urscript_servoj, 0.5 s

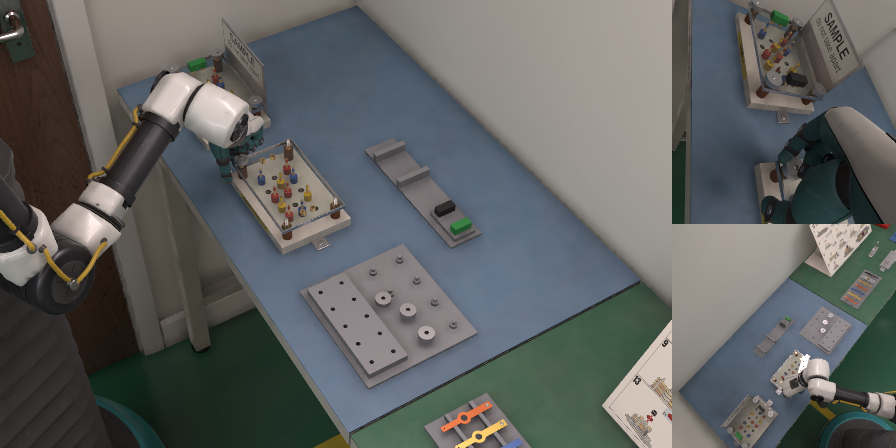R joints 4 7 107 24 -78 -26, 449 -209 63, 0 1 -100, 87 49 0, 20, tips 15 23 124, 16 73 126, 6 44 74, -10 40 66, -21 39 59. Torso joints 447. Base. Camera -387 -980 1145, 56 38 -74, 56 -83 -1
servoj([0.0776, 0.1223, 1.8614, 0.4222, -1.3588, -0.4531])
rq_move(201)
set_thumb([0.015, 0.023, 0.124])
set_index([0.016, 0.073, 0.126])
set_middle([0.006, 0.044, 0.074])
set_ring([-0.010, 0.040, 0.066])
set_little([-0.021, 0.039, 0.059])
set_torso([0.447])
set_base([0.000, 0.000, 0.0000])

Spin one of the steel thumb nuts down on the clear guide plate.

servoj([0.1012, 0.1623, 1.8285, 0.4525, -1.3409, -0.4479])
rq_move(200)
set_index([0.013, 0.073, 0.125])
set_middle([0.006, 0.043, 0.074])
set_little([-0.022, 0.039, 0.059])
set_base([0.000, 0.000, -0.0004])
